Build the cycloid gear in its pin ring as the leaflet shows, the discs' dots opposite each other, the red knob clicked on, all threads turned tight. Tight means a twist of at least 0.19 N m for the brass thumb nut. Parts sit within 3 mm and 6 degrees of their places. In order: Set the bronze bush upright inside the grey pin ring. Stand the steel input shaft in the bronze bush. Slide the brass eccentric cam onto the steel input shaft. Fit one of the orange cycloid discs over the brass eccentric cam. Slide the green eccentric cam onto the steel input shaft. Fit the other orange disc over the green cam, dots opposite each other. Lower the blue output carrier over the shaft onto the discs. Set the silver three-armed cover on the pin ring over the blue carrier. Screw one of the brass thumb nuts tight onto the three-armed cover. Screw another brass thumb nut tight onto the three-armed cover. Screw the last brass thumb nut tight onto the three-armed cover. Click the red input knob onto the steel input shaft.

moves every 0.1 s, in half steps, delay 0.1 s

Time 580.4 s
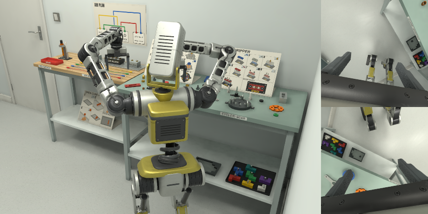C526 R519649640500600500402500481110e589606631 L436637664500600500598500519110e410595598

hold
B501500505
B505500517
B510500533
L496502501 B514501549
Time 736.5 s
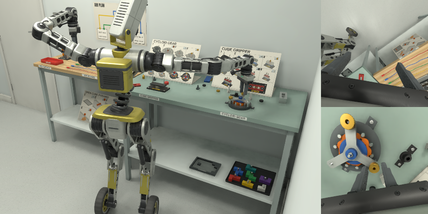C526 R631681670500600500468500595033e572623629 L356619736500600500483500598110e326582673

hold
R500500500500502500467
hold
R500500500
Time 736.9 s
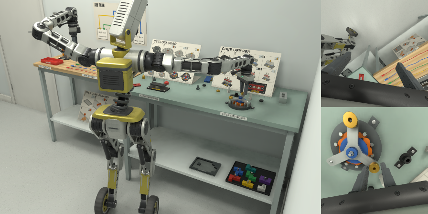C526 R631681670500600500466500594024e572623629 L356619736500600500483500598110e326582673

hold
R500500500500508500500
R500500500500548500500
R500500500500590500500
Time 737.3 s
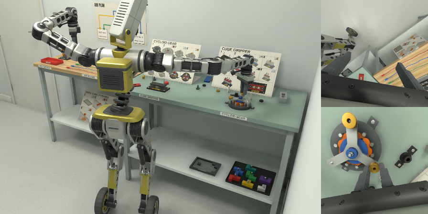C526 R631681670500600500472500596024e572623629 L356619736500600500483500598110e326582673

R500500500500612500500
R500500500500618500500
R500500500500618500500
R500500502500618500500
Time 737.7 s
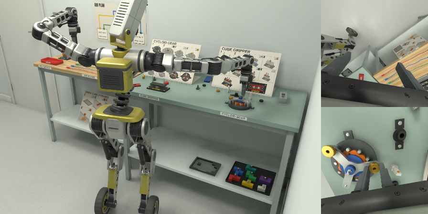C526 R631681670500600500551500586024e572623629 L356619736500600500483500598110e326582673

R500500502500618500500
R500500502500618500500
R500500502500618500500
R500500502500618500500
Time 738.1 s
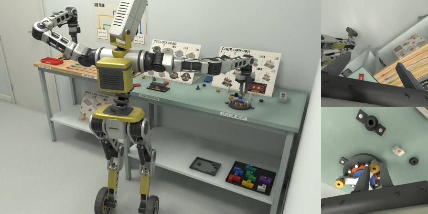C526 R631681670500600499598500517024e572623629 L356619736500600500483500598110e326582673

R500500502502618500500
R500500502502618500500
R502500502500618500500
R502500502500618500500
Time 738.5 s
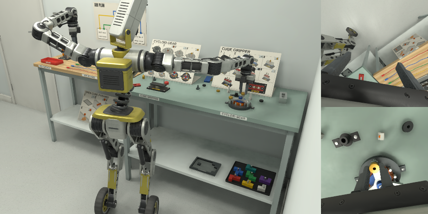C526 R631681670500600500584500445024e572623629 L356619736500600500483500598110e326582673

R502500502500618498500
R502500502500618498500
R502500502500618498500
R502500502500618498500
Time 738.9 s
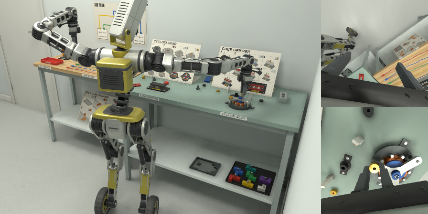C526 R631681670499600500502500400024e572623629 L356619736500600500483500598110e326582673

R502500502500616498500
R502500500500616500500
R502500500500618500500
R502500500500618500500
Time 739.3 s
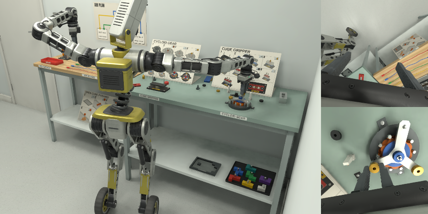C526 R631681670500600500426500433024e572623629 L356619736500600500483500598110e326582673

R502500500500618500500
R502500500500618500500
R502500500500618500500
R502500500500610500500
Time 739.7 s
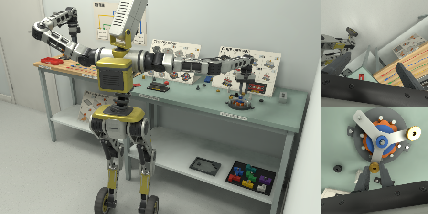C526 R631681670500600500401500513024e572623629 L356619736500600500483500598110e326582673

R500500500500570500500
R500500500500528500500
hold
hold
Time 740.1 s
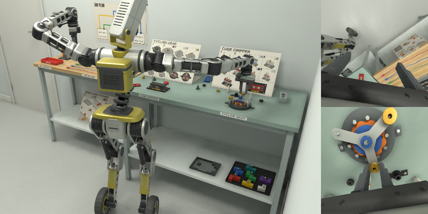C526 R631681670500600500415500553024e572623629 L356619736500600500483500598110e326582673

R500500500500500500510
hold
hold
hold
R500500500500490500500
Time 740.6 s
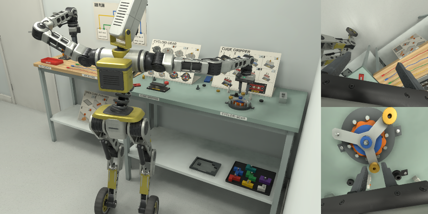C526 R631681670500600500415500553034e572623629 L356619736500600500483500598110e326582673

R500500500500452500500
R500500500500410500500
R500502500500386500500
R500502500500382500500
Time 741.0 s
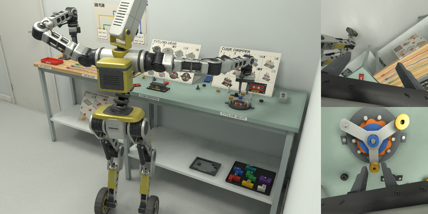C526 R631681670500600500402500522034e572623629 L356619736500600500483500598110e326582673

R500500500500382498500
R500500500500382498500
R500500498500382500500
R500500500500382500500
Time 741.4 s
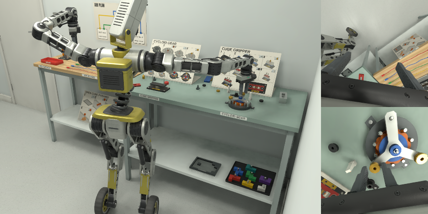C526 R631681670500600500420500440034e572623629 L356619736500600500483500598110e326582673

R502500500500382500500
R500500500500382500500
R500500500500384500500
R500500500500384498500
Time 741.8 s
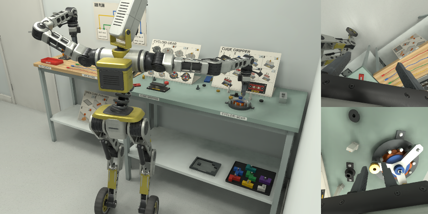C526 R631681670499600500494500400034e572623629 L356619736500600500483500598110e326582673

R500500500500382498500
R500500500500382500500
R500500500500382500500
R500500500500382500500
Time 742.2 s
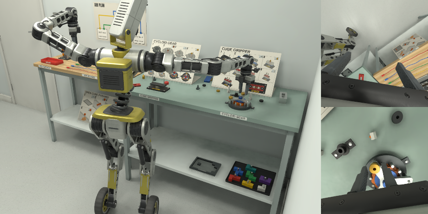C526 R631681670500600500572500430034e572623629 L356619736500600500483500598110e326582673

R500498500500382500500
R500500500500382500500
R500500500500382500500
R500500500500382500500
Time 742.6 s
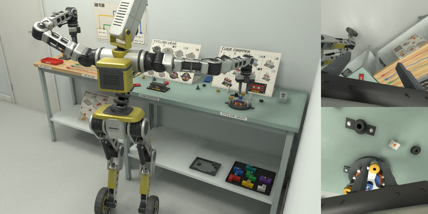C526 R631681670500600500600500509034e572623629 L356619736500600500483500598110e326582673

R500500500500382500500
R500500500500382500500
R500500500500384500500
R500500500500384500500
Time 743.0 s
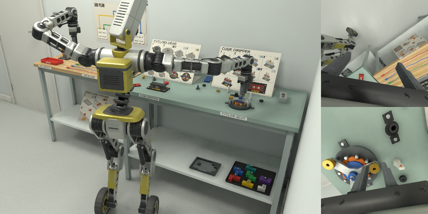C526 R631681670500600500557500582034e572623629 L356619736500600500483500598110e326582673

R500500500500382500500
R500500500500390500500
R500500500498430500500
hold
